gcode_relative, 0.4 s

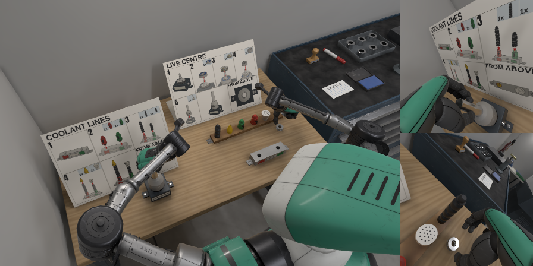R 563 -344 927, -1 0 -100, 18 -98 0, 49, tips 15 15 125, 24 78 125, 6 79 125, -10 41 66, -21 39 60. L 499 252 1015, 0 -1 -100, -59 -80 1, 13, tips 15 -32 124, 24 -60 125, 6 -60 124, -10 -43 56, -22 -41 51. Base. Camera -100 337 1932, 57 -25 -78, -42 -91 -1

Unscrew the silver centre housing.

T1 G91 G1 X0.0 Y0.0 Z0.0 A0.0 B0.0 C0.0 S48.6
T2 G91 G1 X-0.7 Y0.0 Z0.3 A0.3 B-0.4 C29.1 S0.0
T2 M100 (thumb) 0.0 -2.0 -1.0
T2 M100 (index) 0.0 1.4 -0.2
T2 M100 (middle) 0.2 1.2 -1.1
